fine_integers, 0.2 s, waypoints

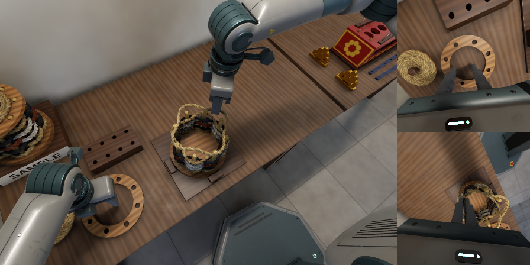R 539 141 188, 0 -1 -100, -83 56 0, 6. L 458 531 44, 0 0 -100, -12 -99 -1, 50. Base. Camera 267 362 701, 39 -24 -89, -45 -89 5
53911,14123,18802,14672,-27734,103,630,45772,53109,4427,-31307,1929,-20,4974,0,0,0

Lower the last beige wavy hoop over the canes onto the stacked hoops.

53941,14131,18820,14701,-27735,70,30,45771,53071,4462,-31309,1927,-25,4974,-1,-1,1
